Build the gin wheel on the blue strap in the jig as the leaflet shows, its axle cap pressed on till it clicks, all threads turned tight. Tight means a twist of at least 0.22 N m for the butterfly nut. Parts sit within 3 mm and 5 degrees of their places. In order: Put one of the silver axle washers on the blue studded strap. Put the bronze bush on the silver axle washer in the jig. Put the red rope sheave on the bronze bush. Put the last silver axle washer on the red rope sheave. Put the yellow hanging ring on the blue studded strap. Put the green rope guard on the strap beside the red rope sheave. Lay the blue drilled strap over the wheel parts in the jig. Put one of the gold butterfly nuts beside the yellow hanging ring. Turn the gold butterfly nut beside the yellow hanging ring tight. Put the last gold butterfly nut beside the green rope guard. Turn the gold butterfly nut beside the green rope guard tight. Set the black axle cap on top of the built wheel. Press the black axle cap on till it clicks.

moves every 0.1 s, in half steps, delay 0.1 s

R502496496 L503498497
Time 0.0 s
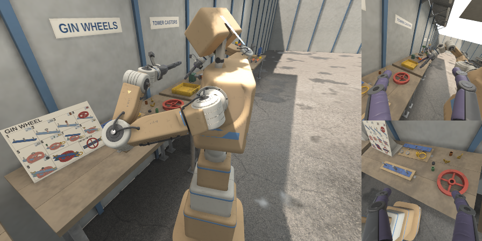C531 R505593562432573493512520597126t500426646i500574647e604558559 L477553472525507597593471478126t500575646i500426647e447581362

L502498496
L497496497500498494500
L490494498500494486500
L483490502501492477500
R501498499 L474488502502488468500
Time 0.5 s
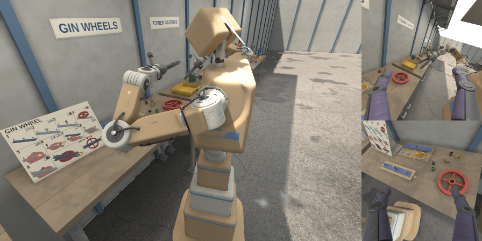C531 R505592562432573493512520597126t500426646i500574647e604558559 L475553472523506597592465480126t500575646i500426647e447581362

L466486502503486456500
L458486502503482448500
L449486501503480436500e507530507
L441488498506478428500e511536512
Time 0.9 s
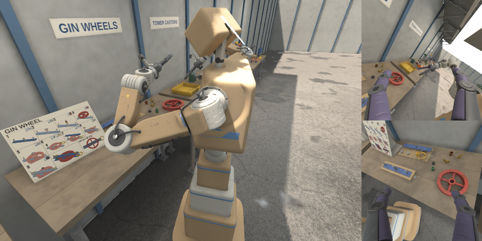C531 R505593562432573493512520597126t500426646i500574647e604558559 L467550473513498599577437489126t500575646i500426647e448585362

L431492497509476420500
L421496492513474411500
L413502486516474403500
L403510479522474395500
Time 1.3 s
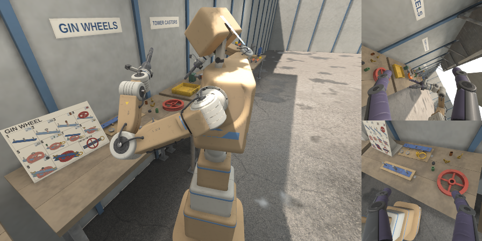C531 R505593562432573493512521597126t500426646i500574647e604558559 L451549473492490599530405493126t500575646i500426647e450592363

L399522474526472390500e522552509
L392534467533470384500
L391548457540468380500
L393562447545464378500
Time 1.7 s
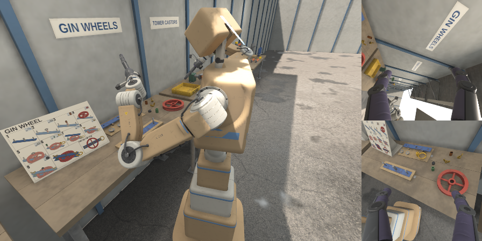C531 R505593562432573493512520597126t500426646i500574647e604558559 L429555468464488593456415472126t500575646i500426647e455602364

L396576439550462378500
L399592430557456377500e538552503
L409608424563452380500e541550503
L419620414569446383500e544548503
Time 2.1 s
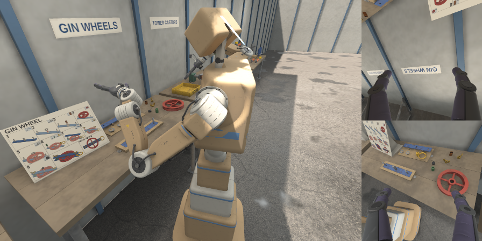C531 R505593562432573493512521597126t500426646i500574647e604558559 L406572455435502576424490435126t500575646i500426647e462613364

L431614403575438390500e544544503
L442588389584430402500e537534501
L450566377593422412500e531526501
L461556369600416420500e527520499
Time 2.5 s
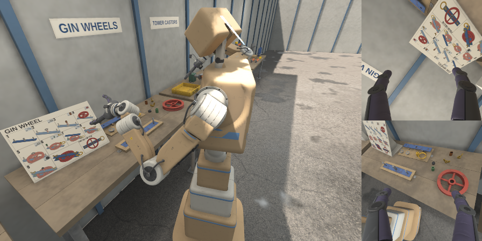C531 R505593562432573493512521597126t500426646i500574647e604558559 L392595434416524549480571432126t500575646i500426647e471622364

L476556369600414428500e523516498
L491558377595412438500
L506562384592412443500
L519564392589412449500e519512491
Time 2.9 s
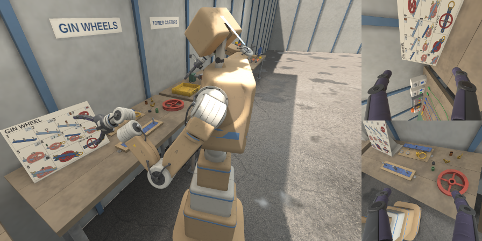C531 R505593562432573493512521597126t500426646i500574647e604558559 L387608408412544519545589502126t500575646i500426647e477626364

L528562405582416456500e514510489
L534560413575416460500e513506485
L538558426568422464500e513506490
L540550440557428471500e513506490
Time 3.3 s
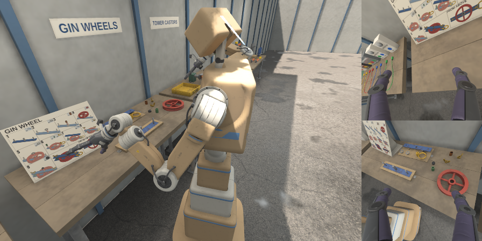C531 R505593562432573493512521597126t500426646i500574647e604558559 L393622389424565502545551573126t500575646i500426647e481629364

L543548449550434472500
L539538460542442477500
L535532467536450480500
L530526474529458484500
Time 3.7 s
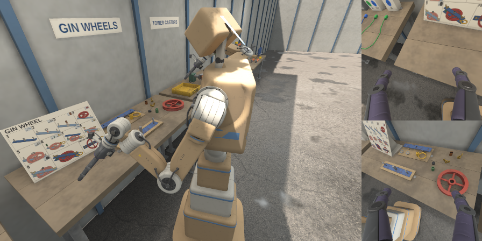C531 R505593562432573493512521597126t500426646i500574647e604558559 L401632380438578496512515598126t500575646i500426647e485631363

L525520480522468488500
L517512486513478490500
L510506493506488495500
hold
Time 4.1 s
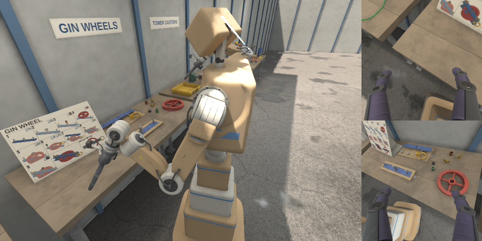C531 R505593562432573493512520597126t500426646i500574647e604558559 L406636376445584495492500600126t500575646i500426647e486632362

hold
L502498496500500500500
hold
R502494496 L502496496
R502484496e509464486 L501486499e499486496
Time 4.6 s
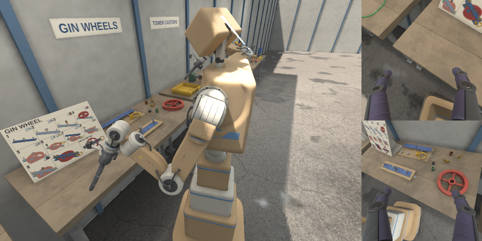C531 R505593562432573493512520597126t500426646i500574647e604558559 L406637376446584495491500600126t500575646i500426647e486632361

R503472497e513430476 L501472499e496470487
R503464497e512418475 L500464497e496460484
R503468497e508430479 L503470497e496464484
R501482499e505452485 L501482499e496478487
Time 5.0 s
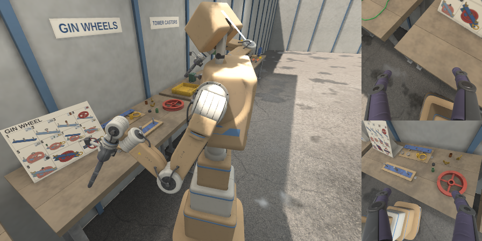C531 R505587562432573493512520597126t500426646i500574647e606547555 L406631376446584495491500600126t500575646i500426647e485627359

Re503480492 L501494499e497492494
Le499500499
hold
hold
R502496496 B501500501
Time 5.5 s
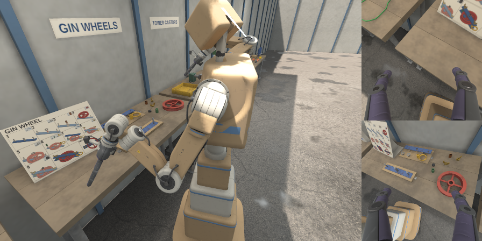C531 R505586563432573493512520597126t500426646i500574647e606541553 L406630376446584495491500600126t500575646i500426647e485624358

B507500510
B517499526
B529499544
B537499556
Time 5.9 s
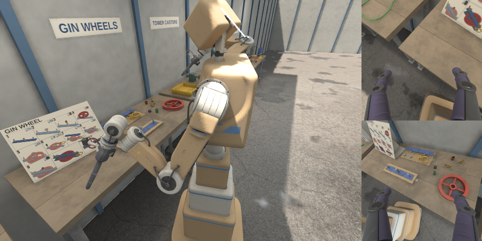C531 R496586561432573490507520598126t500426646i500574647e600541556 L406630371446584492486500599126t500575646i500426647e485624357

B540500560
B536500554
B529500544
B517499527
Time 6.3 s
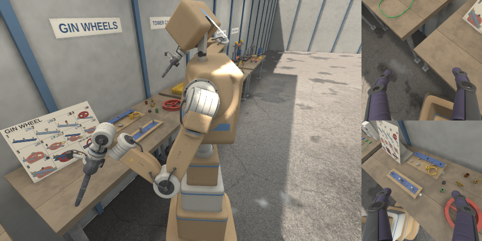C531 R459587556435573479491521597126t500426646i500574647e566541568 L401631354448584484471500596126t500575646i500426647e483624353

hold
hold
hold
hold
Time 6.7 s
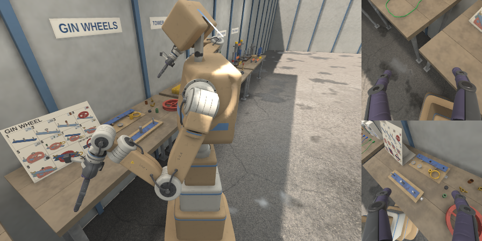C531 R455586555436573477488520597126t500426646i500574647e556541569 L403630350448584482468500595126t500575646i500426647e484624351

hold
hold
hold
hold
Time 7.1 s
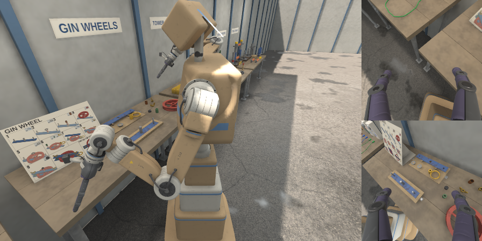C531 R454586555436573477488521597126t500426646i500574647e555541570 L402630351449584482468500595126t500575646i500426647e483624351

R501496497
R495496499498502501500
R486496499496506500500
R476494498491512500500
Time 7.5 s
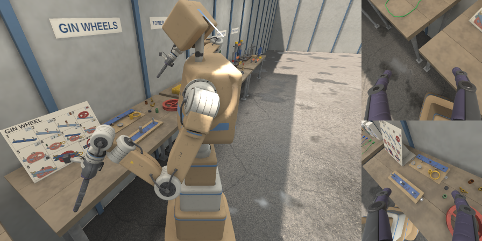C531 R453586555435573477489521597126t500426646i500574647e555541570 L402630351449584482468500595126t500575646i500426647e483624351

R464492498487518501500
R454490496483522503500e459516528
R440490493479526503500e444520534
R430488490474530503500e433520536
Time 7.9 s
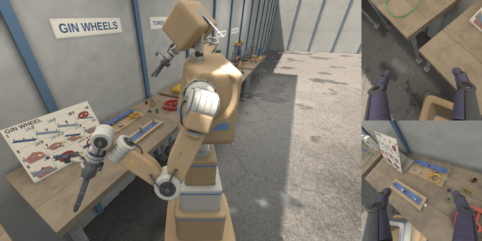C531 R445585555432570478502531595126t500426646i500574647e549542574 L402630351449584482468500595126t500575646i500426647e483624351

R421486483467534503500e426520535
R414482475460538507500e416526530
R406482468451542507500e408536529
R404480461444544507500
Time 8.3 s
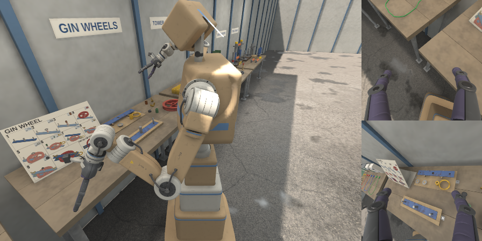C531 R427583551425563479523554581126t500426646i500574647e534547581 L402630351449584482468500595126t500575646i500426647e483624351

R402478453437546506500
R401480444430548506500
R401480435420548504500
R405480430410550503500e383570481
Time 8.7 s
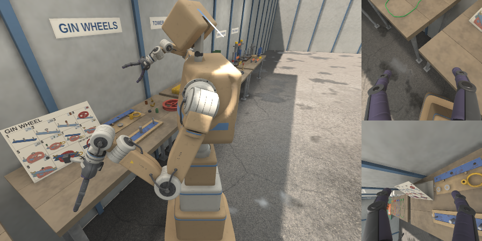C531 R406579541416550478541584536126t500426646i500574647e512556585 L402630351449584482468500595126t500575646i500426647e484624351

R412482426403550500500e383578468
R417488423396550495500e384582454
R426492423392548493500e394580439
R436500419387548488500e403584427
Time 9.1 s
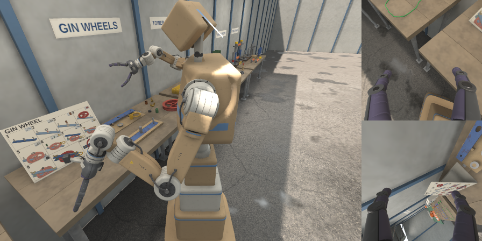C531 R387576527410537478543581459126t500426646i500574647e488571579 L402630351449584482468500595126t500575646i500426647e483624351

R445508421385548485500e411584413
R454512423383550481500e419582403
R444516458374562482500e437580393 L502498499
R428524518353586480500e455580390
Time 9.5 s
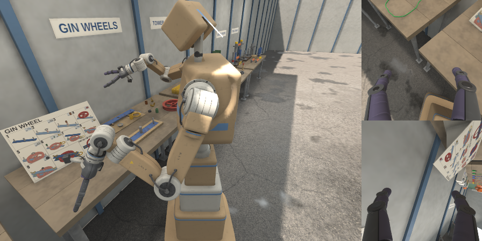C531 R375578512407531482524517404126t500426646i500574647e470587562 L402630351449584482468500595126t500575646i500426647e484624351

R424542548332596476500
R439558539329588478500
R459574521336582479500e491550408
R474592508348578476500e499540418
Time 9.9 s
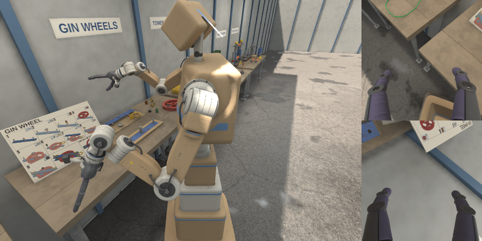C531 R360589519408540501464420451126t500426646i500574647e462602539 L402630351449584482468500595126t500575646i500426647e484624351

R486606499361578474500e502532423
R499616489376574469500e506526430
R510616478393568466500e507520436
R520610470409562466500e508516445
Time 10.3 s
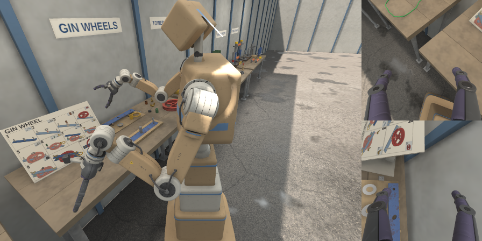C531 R358613517420561499449434555126t500426646i500574647e463610522 L402630350449584482468500595126t500575646i500426647e484624351

R526600465424556467500
R528586464439548470500
R526572465450538473500
R523552471465528479500
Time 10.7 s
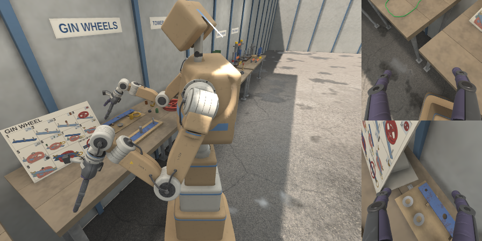C531 R363634509434575491468484594126t500426646i500574647e465613510 L402630350449584482468500595126t500575646i500426647e484624351

R517532481478518485500
R510514490
hold
R503496501500500500500
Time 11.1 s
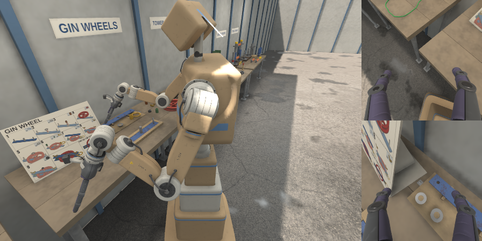C531 R366640505440579487478500598126t500426646i500574647e466614506 L402630350449584482468500595126t500575646i500426647e484624351

R502496503
hold
R503510501t500512500i500488500
R503532501
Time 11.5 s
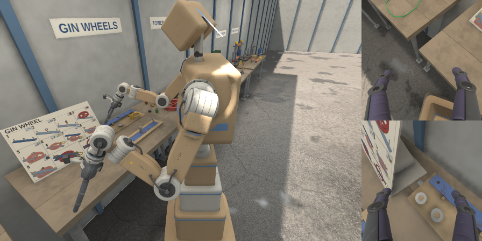C531 R366640506440579486478500598126t500426646i500573647e466614506 L402630350449584482468500595126t500575646i500426647e484624351

R503548501t500510499i500489499
R503554501t500507499i500490499e508508514
R503544501t500506500i500489500
Rt500506500i500488500
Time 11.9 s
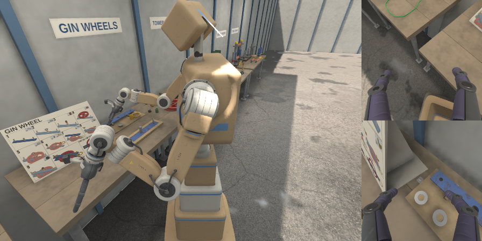C531 R366650505440579487478500598099t500441646i500557646e468615507 L402630350449584482468500595126t500575646i500426647e484624351

R503502501t500506500i500488500
Rt500507500i500488500
Rt500508500i500488500
Rt500508500i500488500
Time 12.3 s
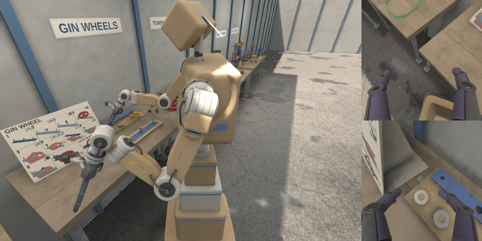C531 R366652505440579487478500598077t500449646i500542647e468616508 L402630350449584482468500595126t500575646i500426647e484624351

Rt500508500i500488500
R504494502t500508500i500494500
Rt500509500i500495500
Rt500512500i500496500
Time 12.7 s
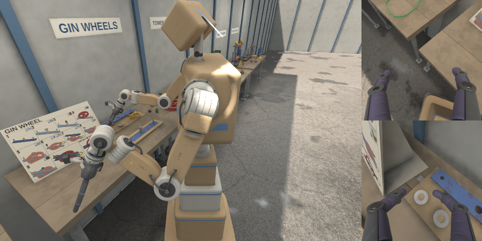C531 R366652506440579487478500598055t500459646i500531647e468616508 L402630350449584482468500595126t500575646i500426647e484624351

Rt500511500
Rt500506499i500488497
R503496501t500504500i500499500
R504498500t500508498i500489497
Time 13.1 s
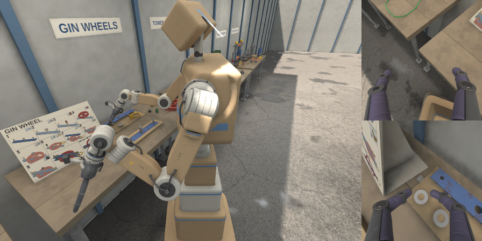C531 R366652506440579487478500598036t500471646i500523645e468616508 L402630350449584482468500595126t500575646i500426647e484624351

R507512500t500501500i500504501
R509528504t500499501
R509540504
R506546503
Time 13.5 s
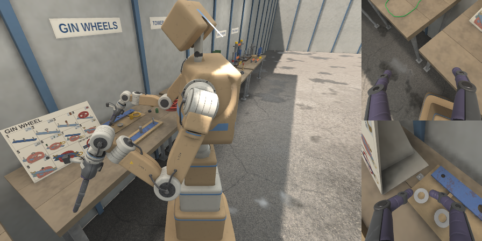C531 R367656506440579487478500598035t500473646i500525646e469617508 L402630350449584482468500595126t500575646i500426647e484624351

R504542502
R504534502
R504518500
hold
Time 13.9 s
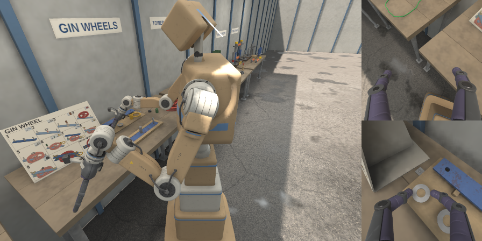C531 R367664506440579487478500598037t500473646i500526646e470618509 L402630350449584482468500595126t500575646i500426647e484624351

hold
Rt500506500i500496501
hold
Rt500506500i500495500
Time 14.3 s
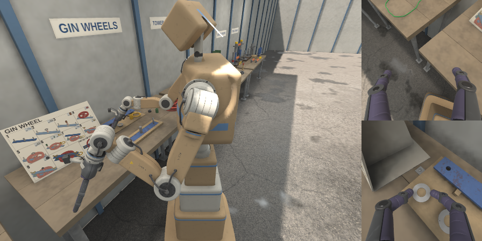C531 R367664506440579487478500598033t500476646i500525647e471618509 L402630350449584482468500595126t500575646i500426647e484624351

Rt500506500i500494500
Rt500506500i500494500
Rt500501500i500499500
Rt500504498i500493497
Rt500506497i500490496
hold
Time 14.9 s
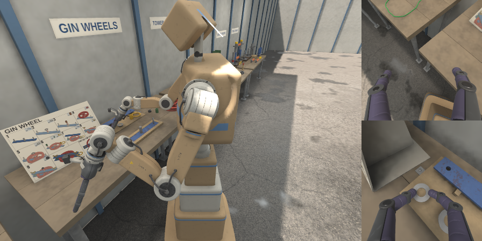C531 R367664506440579487478500598025t500480646i500521647e471618509 L402630350449584482468500595126t500575646i500426647e484624351

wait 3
R501496502
hold
hold
R503492501
R503470501
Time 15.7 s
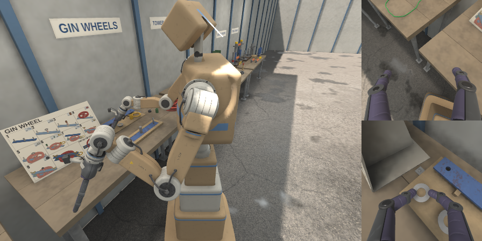C531 R367664506440579487478500598025t500480646i500521647e470618509 L402630350449584482468500595126t500575646i500426647e484624351

R504446500
R511424499
R520416495500502500500
R547430489500512500500
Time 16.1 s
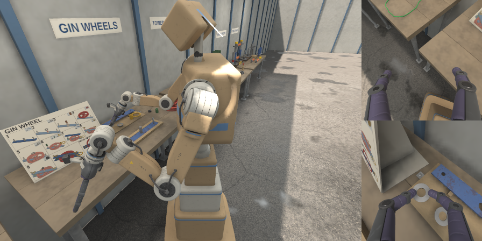C531 R368653506440579487478500598025t500480646i500521647e470618507 L402630350449584482468500595126t500575646i500426647e484624351

R572454482500524500500
R598476474500532500500
R615490467500530500500
R627502464499510498500
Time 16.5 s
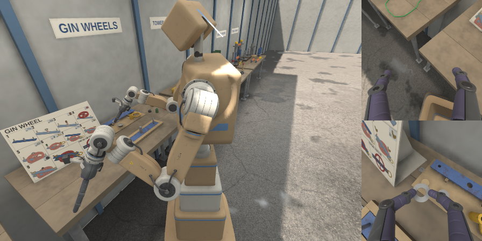C531 R384644502438579497495500600025t500480646i500521647e480624509 L402630350449584482468500595126t500575646i500426647e484624351

R626504467499490498500
R615500471499478498500
R595500476499478498500
R569510484499484498500e568514466
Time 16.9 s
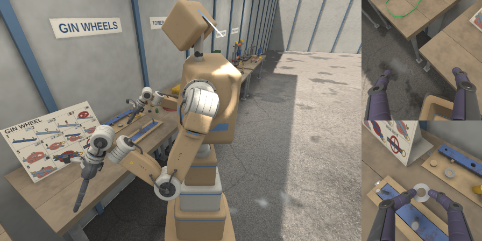C531 R407645496439579493489500599025t500480646i500521647e498631517 L402630350449584482468500595126t500575646i500426647e484624351

R543520491502490499500e549508477
R519516496e524504486
R506504499500498500500e506500494
Re500500496
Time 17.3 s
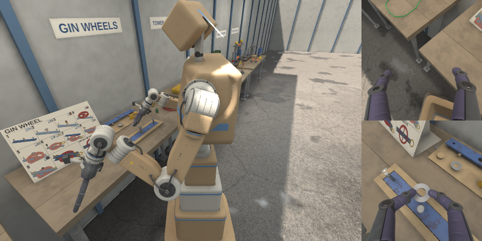C531 R415648494439579490483500599025t500480646i500521647e509633512 L402630350449584482468500595126t500575646i500426647e483624351

R503498501
hold
hold
hold
R521500504
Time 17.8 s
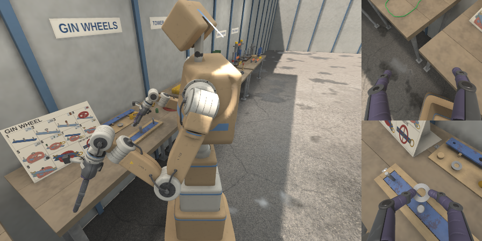C531 R415648494439579489483500598025t500480646i500521647e509633512 L402630350449584482468500595126t500575646i500426647e483624351

R539504508
R543506507
R535506505
R524506505
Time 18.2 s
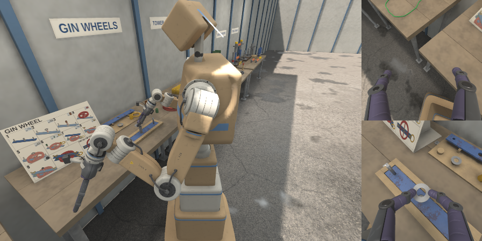C531 R421649495439579489483500598025t500480646i500521647e515633513 L402630350449584482468500595126t500575646i500426647e483624351

R514506504
R507506500
R504506500
R503506501
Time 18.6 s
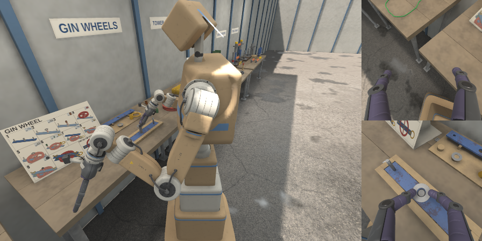C531 R424651495439579489483500598025t500480646i500521647e519633514 L402630350449584482468500595126t500575646i500426647e483624351

R503506501
R500504500
R502504499
hold
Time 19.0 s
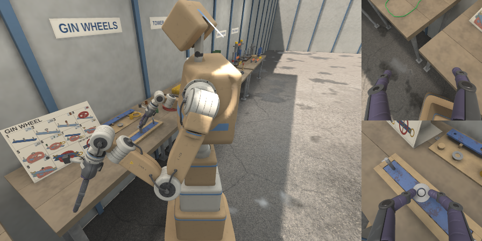C531 R423652495439579489483500598025t500480646i500521647e520633514 L402630350449584482468500595126t500575646i500426647e483624351

hold
hold
R503512501
R503528501
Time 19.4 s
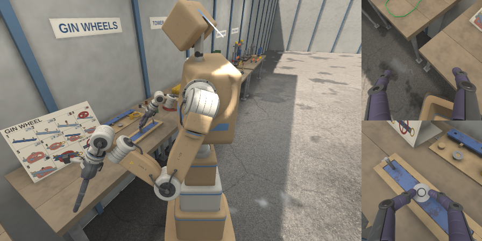C531 R424653495439579489483500598025t500480646i500521647e520633515 L402630350449584482468500595126t500575646i500426647e483624351

R503536501
R501536502
R501536502
R503534501e510498478
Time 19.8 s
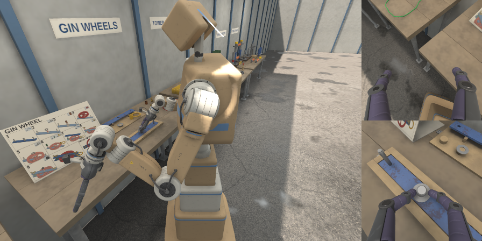C531 R424661495440579489483500598025t500480646i500521647e523633514 L402630350449584482468500595126t500575646i500426647e483624351

R503518501t500503499i500494498e506500483
R502506499t500497500i500500499e502500492
Rt500493500i500504500e497500502
Rt500493500i500505500e498500501
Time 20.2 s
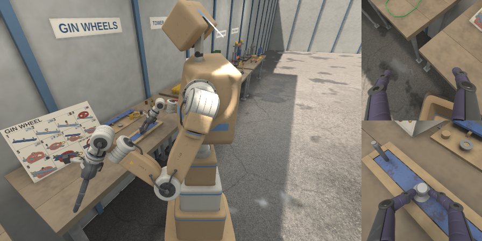C531 R424665495439579489483500598026t500479646i500522647e525633511 L402630350449584482468500595126t500575646i500426647e483624351

hold
hold
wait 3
R503472501
R502444503
